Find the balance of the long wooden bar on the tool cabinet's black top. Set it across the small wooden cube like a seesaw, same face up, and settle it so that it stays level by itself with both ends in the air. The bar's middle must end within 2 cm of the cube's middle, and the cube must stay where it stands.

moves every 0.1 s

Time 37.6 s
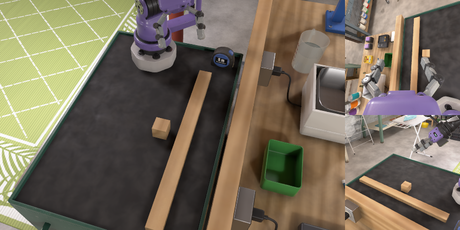C552 R506615387516566426409539515082

R500500500500500500468
R501506499501500502500
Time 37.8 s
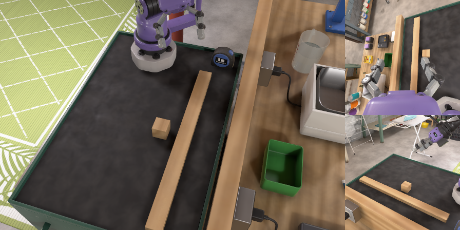C552 R506615387516566427409539515082

R502516496503501504500
R504529492505502507500
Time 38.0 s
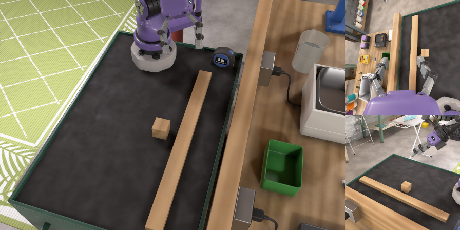C552 R507618386514568428408536517069

R506541489507503509500
R507547488509503510500
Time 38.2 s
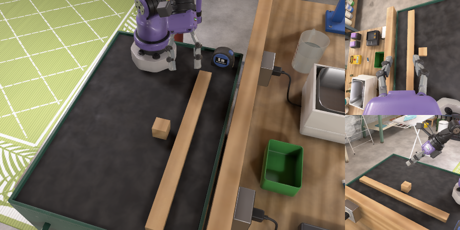C552 R509630383505574433406527522050

R506549487510502510500
R505549487511502509500
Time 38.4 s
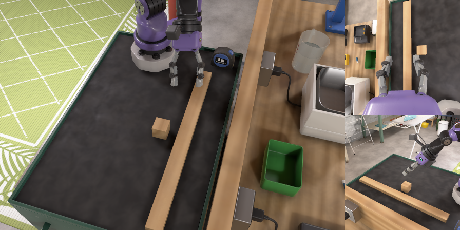C552 R510641380498579439405517525050

R504549487512502508500
R503548486512501507500
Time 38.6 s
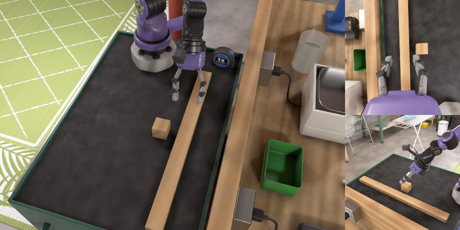C552 R511652377492584447404509528050

R501545485512501505500
R499537487510500503500
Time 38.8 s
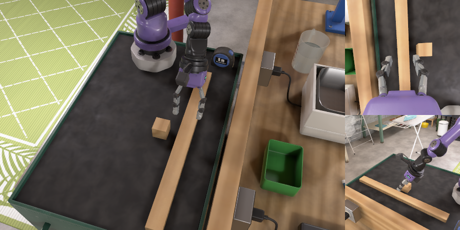C552 R511662373489589455404503529050

R498526491507500502500
R499514495504500501500
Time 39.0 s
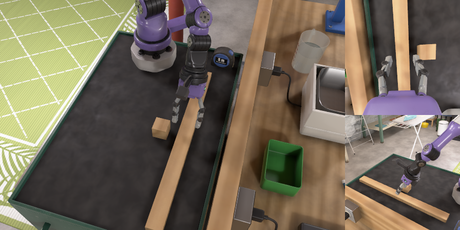C552 R510667372488590459404500529050

R500505498
hold
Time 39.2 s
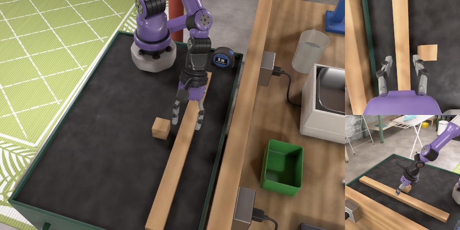C552 R510667371488591460404500529050

hold
R499508496
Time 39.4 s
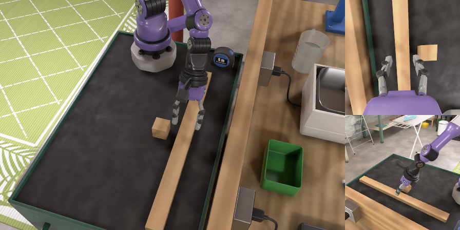C552 R510668371488591460404500529050

R498516493
R497517493
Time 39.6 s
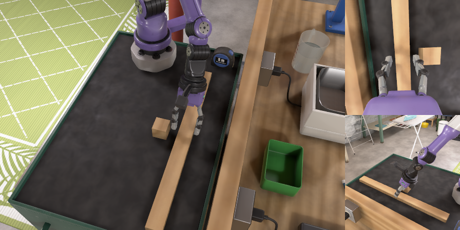C552 R510672369488591460404500529050

R497515493500500500485
R498512494
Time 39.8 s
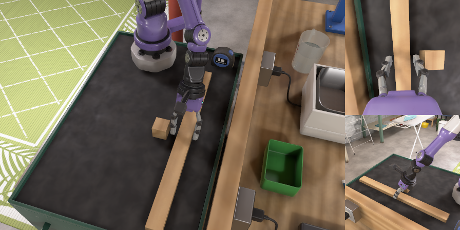C552 R509675368488591460404500529050

R499508496
R500504498
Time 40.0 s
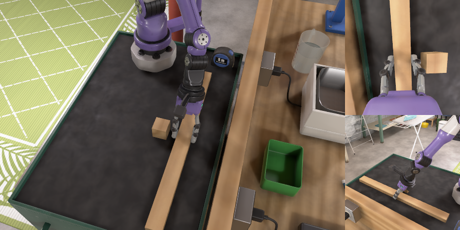C552 R509676367488591460404500529040

hold
R500502500500500500490
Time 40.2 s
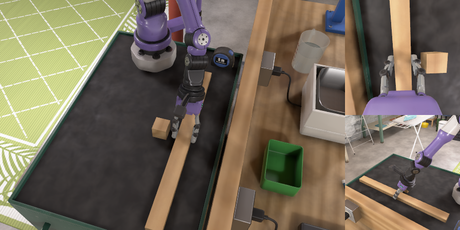C552 R509676367488591460404500529040

R500502500500500500490
R500502500500500500490
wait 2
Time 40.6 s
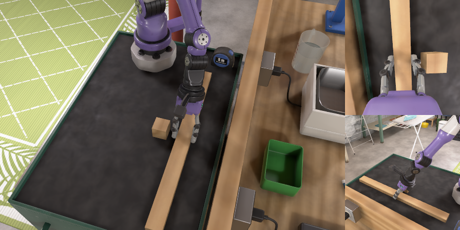C552 R509676367488591460404500529040

R500494500
R500486500
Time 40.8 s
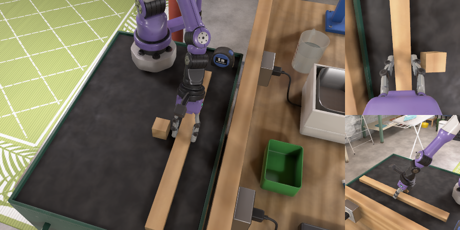C552 R509675367488591460404500529040

R500476500
R500470500
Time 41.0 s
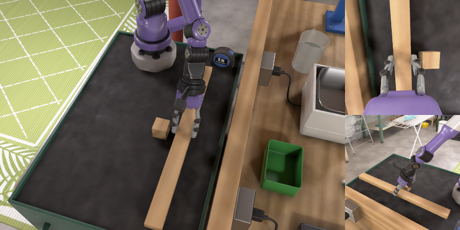C552 R509669367488591460404500529040

R500474500
R500483500
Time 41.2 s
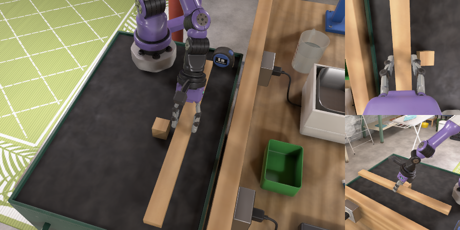C552 R509664367488591460404500529040

R500491500
hold
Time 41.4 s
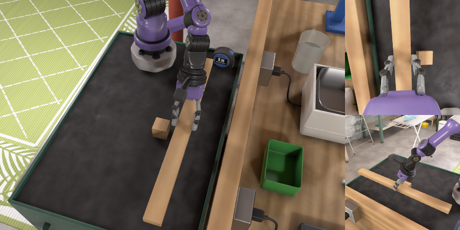C552 R509662367488591460404500529040

hold
hold
R492499503
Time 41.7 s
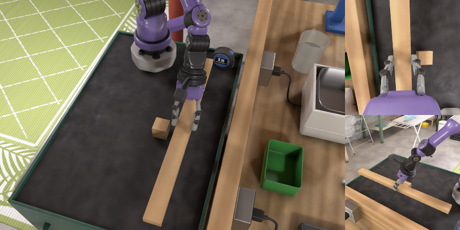C552 R509662367488591460404500529040

R482498507
R475499510
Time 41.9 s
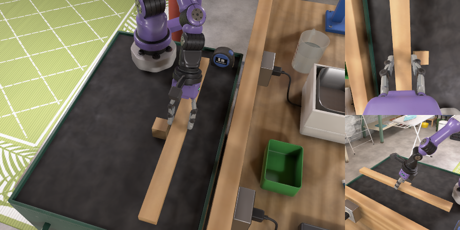C552 R505662369488591459404500529040

R472500511
R475502510
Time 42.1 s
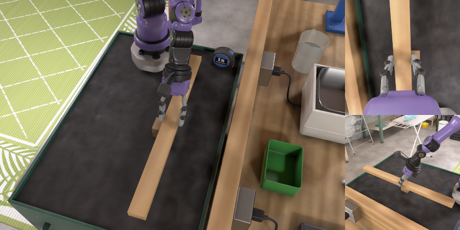C552 R499662371488591459404500528040

R482504507
R490506504
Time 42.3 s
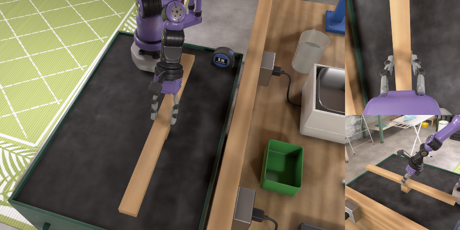C552 R494663373488591459404500529040

R495507502
R498506501
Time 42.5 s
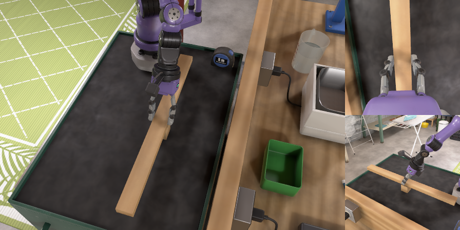C552 R493665373488591459404500529040

R500504501
hold
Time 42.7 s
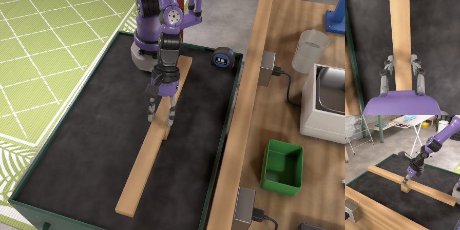C552 R493666374488591460404500529040

R500500500
hold
hold
R500500500500500500526
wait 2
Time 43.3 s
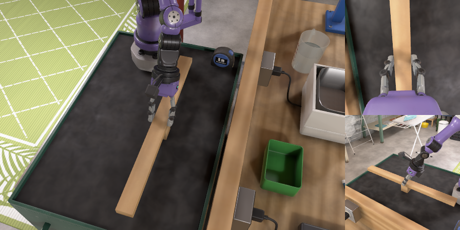C552 R493666373488591460404500529040

hold
hold
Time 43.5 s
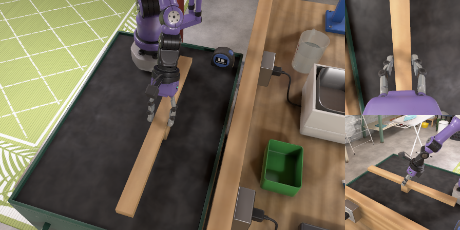C552 R493666373488591460404500529051

hold
hold
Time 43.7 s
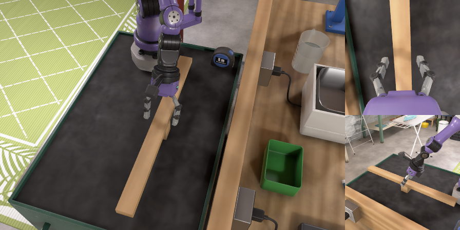C552 R493666374488591460404500529066

hold
R500496500500500500516
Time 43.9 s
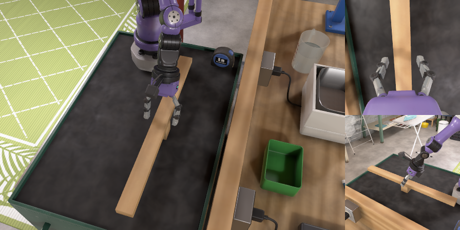C552 R493666374488591460404500529068

R500488500
R500477500
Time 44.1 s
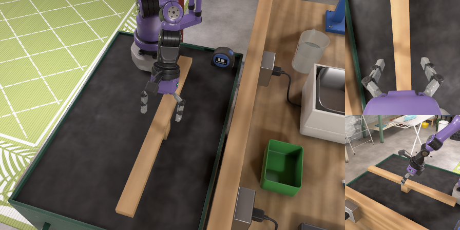C552 R493664374488591460404500529082

R500467500
R500462499
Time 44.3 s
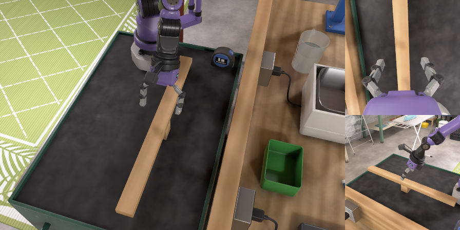C552 R493654374488591459404500529082

R500462499
R500469500
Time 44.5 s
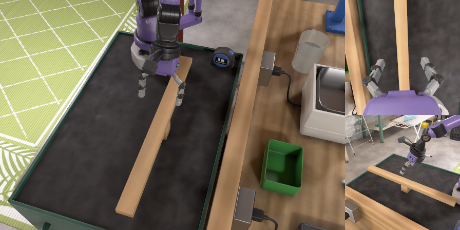C552 R493646374488591459404500529082

R500478500
R500487499
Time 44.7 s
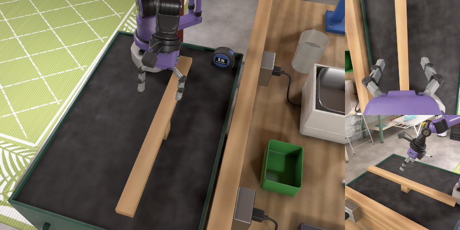C552 R493642374488591460404500529082

hold
R500499500
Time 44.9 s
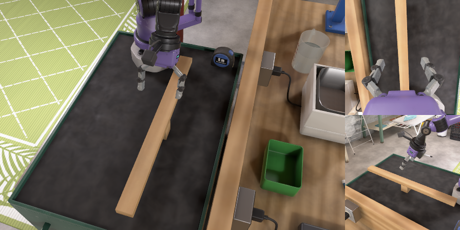C552 R493641373488591460404500529082

hold
hold
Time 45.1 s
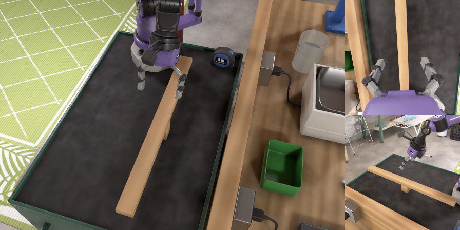C552 R493641374488591460404500529082

hold
hold
